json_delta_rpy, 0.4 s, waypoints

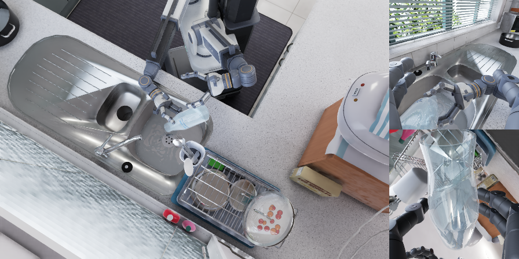R 303 579 279, -42 90 6, -61 -23 -75, 62, tips 0 -41 145, 12 36 147, -12 40 146. L 239 525 474, 97 -8 -21, -8 -100 0, 109, tips 0 64 146, 12 -62 147, -12 -62 147. Camera 321 920 1545, -6 -21 -98, -96 26 0

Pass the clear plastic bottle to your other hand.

{"right": {"position": {"x": 0.2, "y": 0.2, "z": 0.5}, "rotation": {"roll": -1.5, "pitch": 2.5, "yaw": -0.5}, "grip": 0.38, "thumb": {"thumb_x": 0.0, "thumb_y": 23.2, "thumb_z": -4.7}, "index": {"index_x": 0.0, "index_y": -19.6, "index_z": -4.0}, "middle": {"middle_x": 0.0, "middle_y": -17.6, "middle_z": -2.9}}, "left": {"position": {"x": -0.1, "y": -0.1, "z": 0.1}, "grip": 0.87, "thumb": {"thumb_x": 0.0, "thumb_y": 0.2, "thumb_z": -0.1}, "index": {"index_x": 0.0, "index_y": -0.4, "index_z": -0.8}, "middle": {"middle_x": 0.0, "middle_y": -0.4, "middle_z": -0.8}}}
